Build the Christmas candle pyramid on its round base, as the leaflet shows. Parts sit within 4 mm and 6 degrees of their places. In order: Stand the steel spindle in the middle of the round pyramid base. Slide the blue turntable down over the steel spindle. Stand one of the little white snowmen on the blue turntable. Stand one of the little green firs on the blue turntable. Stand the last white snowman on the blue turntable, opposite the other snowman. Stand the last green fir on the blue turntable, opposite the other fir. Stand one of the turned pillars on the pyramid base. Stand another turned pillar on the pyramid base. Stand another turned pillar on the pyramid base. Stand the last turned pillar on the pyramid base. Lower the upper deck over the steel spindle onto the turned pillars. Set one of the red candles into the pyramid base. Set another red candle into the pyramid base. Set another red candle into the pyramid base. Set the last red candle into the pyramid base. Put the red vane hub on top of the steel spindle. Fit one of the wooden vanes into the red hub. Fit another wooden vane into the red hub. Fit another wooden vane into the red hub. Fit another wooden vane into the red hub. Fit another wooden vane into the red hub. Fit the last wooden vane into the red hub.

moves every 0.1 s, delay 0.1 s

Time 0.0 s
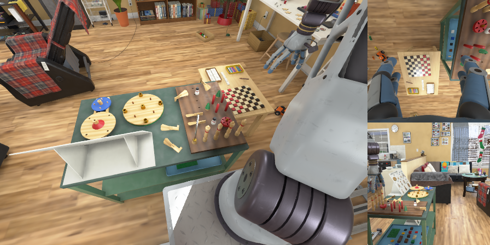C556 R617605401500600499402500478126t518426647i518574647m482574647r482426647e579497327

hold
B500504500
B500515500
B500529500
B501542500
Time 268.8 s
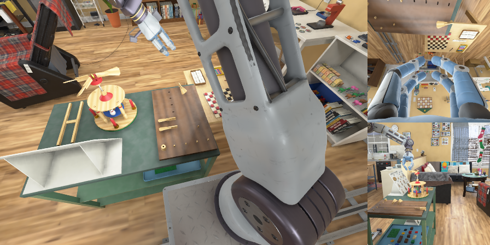C556 R485584403554582518469499595012t518486646i518514646m482514647r482486646e501494320

R500502499500502500500t500496501i500504500m500504500r500496500
R500505498500506500500
R499511496500514500500
R498517494500523501500t500499500
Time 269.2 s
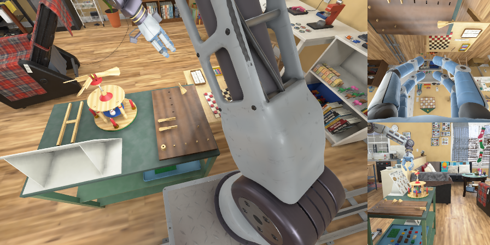C556 R485585402555582515476499597018t518483647i518517646m482517647r482483646e500495321

R498524492500531501500
R499528490500537501500
R498531490499540501500
R499531489500541502500
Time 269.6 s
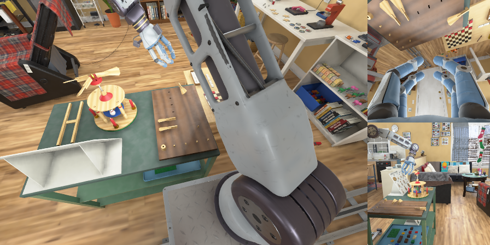C556 R484596397554583487525499597019t518482647i518517646m482518647r482482646e497506330

R499532489500541502500
R500531488500541501500
R499532488500541501500
R500530487501541501500
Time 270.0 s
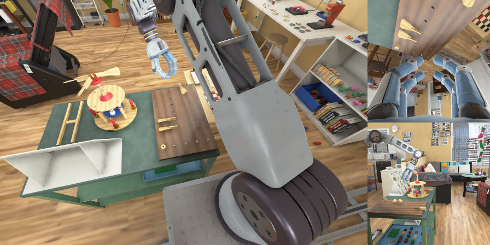C556 R483609392539584461571499570019t518482647i518517646m482518647r482482646e500517340

R500531488501541501500
R500531488501541501500
R500531487501541501500
R501530486501541501500
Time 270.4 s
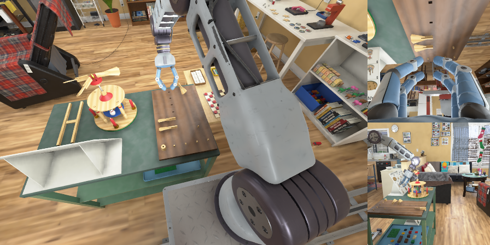C556 R482624385505585447600499508019t518482647i518518646m482518647r482482646e508519345

R500531486501541500500
R500531486501541500500
R500531486502541500500
R500530486502540500500
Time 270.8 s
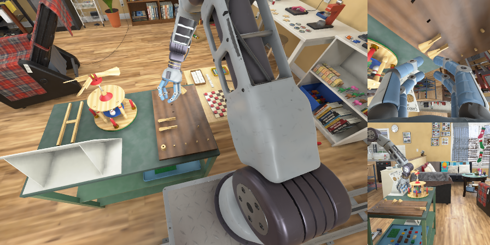C556 R481636380477585453589499454019t518482647i518518646m482518647r482482646e516515346

R499530485501540500500
R499529485501539500500
R500525487501534499500
R500520490501527499500
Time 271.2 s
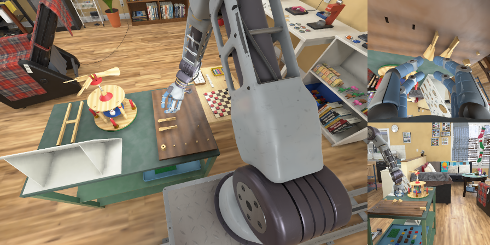C556 R480649374455586476547500412019t518482647i518518646m482518647r482482646e520512345

R500513494500517499500
R500507497500509500500
hold
hold
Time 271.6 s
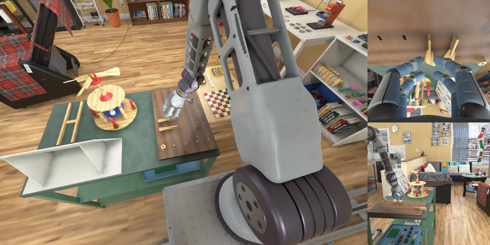C556 R480656371451587490519500402019t518482647i518518646m482518647r482482646e520513346

hold
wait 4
R498500500
hold
hold
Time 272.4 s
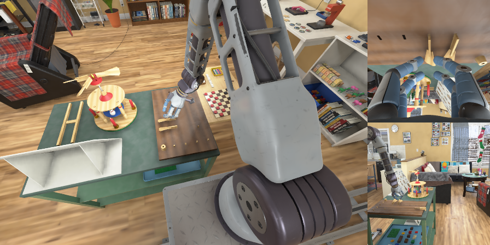C556 R479656371451587490520500402019t518482647i518518646m482518647r482482646e519513346

hold
R499505499
R499511498
R499517497
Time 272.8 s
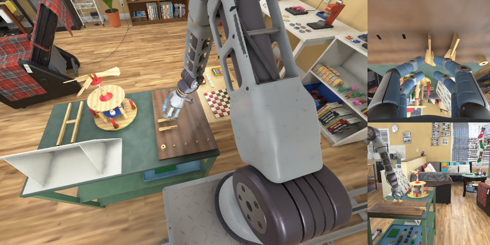C556 R479656371451587490520500402019t518482647i518518646m482518647r482482646e519513346

R499520498t500502500i500499500m500498500r500501500
R500518499t500505500i500495500m500495500r500505500
R500512500t500505500
R500506500t500501500i500499500m500498500r500501500
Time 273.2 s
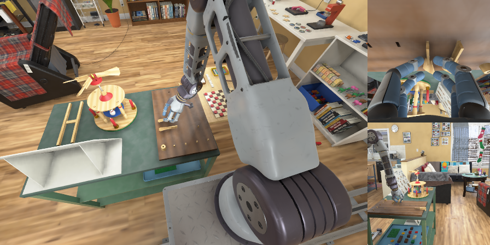C556 R479664370451587490520500402016t518484647i518516646m482516647r482483646e518520349

Rt500505498i500494498m500493497r500506498
Rt500501500i500499500m500499500r500501500
Rt500501500m500499500
Rt500503501i500498501m500498501r500502501
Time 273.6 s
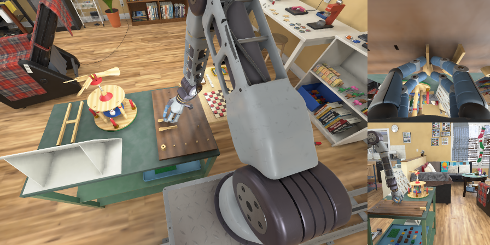C556 R479666370451587490520500402006t518489646i518511646m482511645r482488646e517521350

Rt500504500i500496500m500496500r500504500
Rt500505500m500496500
Rt500501500i500495500m500495500r500505500
Ri500499500m500496500
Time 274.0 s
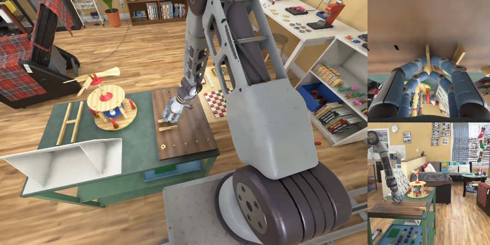C556 R479666370451587490520500402003t518491647i518510647m482508646r482491646e517521350

Ri500500499r500504500
Rt500507497i500493497m500494497r500506497
Rt500512495i500485493m500487493r500513493
Rt500515493i500479490m500481489r500518490
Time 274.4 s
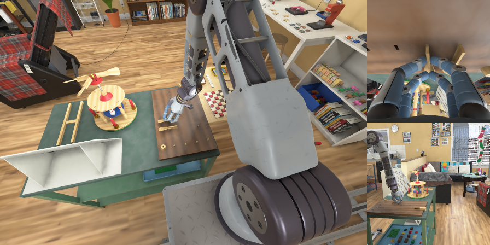C556 R479666370451587490520500402002t518491647i518510646m482506647r482493647e517521350

hold
Rt500510495i500486494m500488494r500511494
Rt500506497i500492497m500493497r500506497
hold
hold
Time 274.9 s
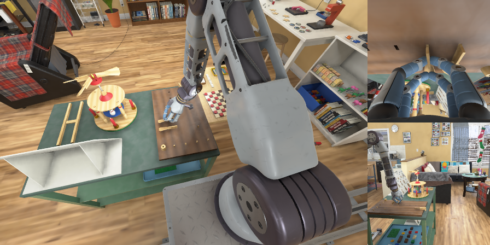C556 R479666370451587490520500402000t518492647i518508646m482505646r482494646e517521350

R500499500i500491496
R500497500
R500492500
R500487500
R500481501500499500500
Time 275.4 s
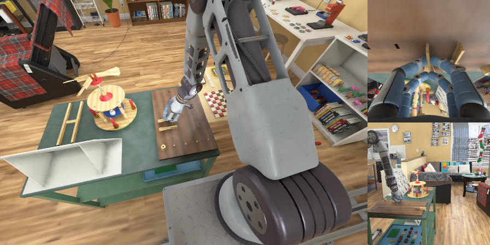C556 R479665370451587490520500402001t518492647i518509646m482505646r482493646e518519349

R499477501500496500500
R496470502500490500500
R492466503500482500500
R489462505500472500500
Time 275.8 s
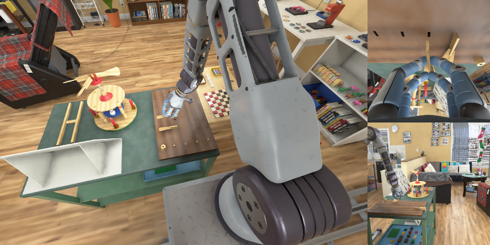C556 R478654371452586487527500404001t518492647i518509646m482505646r482493646e519512345

R487460506499464500500t500507497i500490496m500492496r500508496
R487458506499460499500t500509496i500488495m500490495r500510495
R486458506499458499500t500510495i500486493m500488494r500512494
R485458506499458500500t500512494i500484492m500486493r500514493
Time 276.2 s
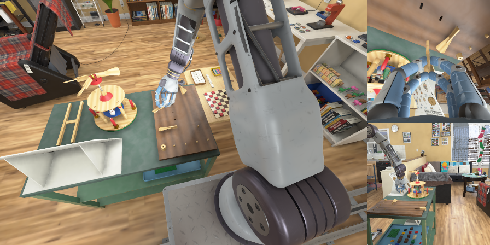C556 R473636372464587465570500428000t518492647i518508646m482505646r482493646e515507340

R484459506499458500500t500513494i500482491m500485492r500516492
R483458505500458500500t500514493i500481490m500483490r500517491
R483459505500458500500m500483491
R483458504499457500500
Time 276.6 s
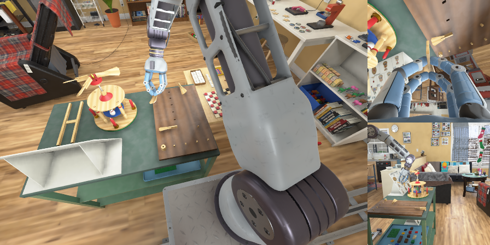C556 R468620374489586451597499476000t518493646i518508646m482505645r482494645e506508337

R483459504499457499500
R483459503500458499500
R483460503499458500500
R481463504499458500500
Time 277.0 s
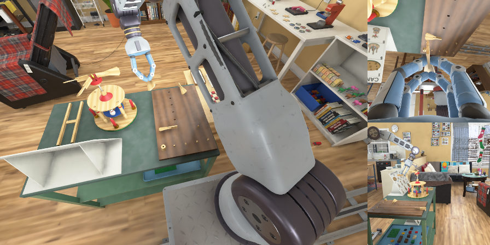C556 R462601377521586454592499539000t518493646i518508646m482504645r482494645e495509332

R478469506500458499500
R472477507500458499500
R467486509500458499500
R462494511500458499500
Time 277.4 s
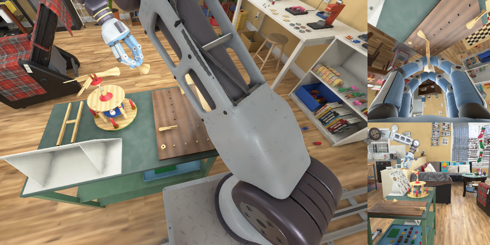C556 R453586380545586476550499586000t518493646i518508646m482504645r482494645e485511325

R459498512501458500500t500511495i500484492m500486493r500514493
R459502513501458500500t500513494i500482491m500484492r500516492
R460502513501458500500i500481490m500483491r500517491
R459505513500457500500
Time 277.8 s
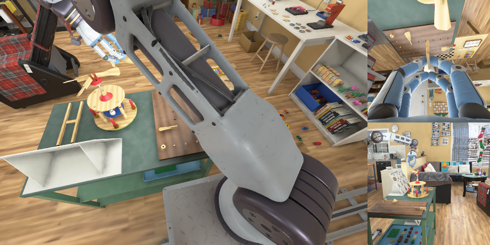C556 R437583386551586507489498599000t518493646i518508646m482505645r482494645e474515319

R459506513500457500500
R461508514501458500500
R462510514501459501500
R467512512500464501500
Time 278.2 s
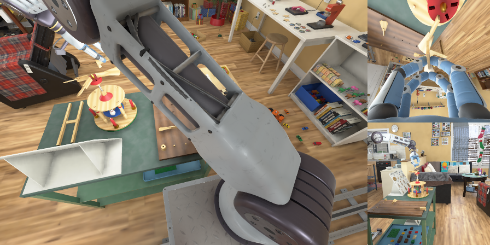C556 R416586393534585539426499567000t518493646i518508646m482505645r482494645e470515314

R473515510500470501500
R483516507500480501500
R491515504500489501500
R496511502t500512494i500484492m500486493r500514493
